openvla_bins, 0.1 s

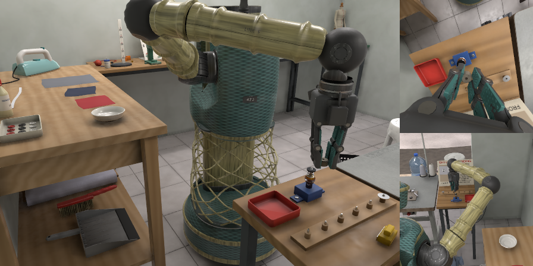R 277 53 670, 1 92 39, 99 4 -12, 19. Base. Camera 420, -1 -93 -38

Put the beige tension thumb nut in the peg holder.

133 133 123 128 164 143 22 128 128 128
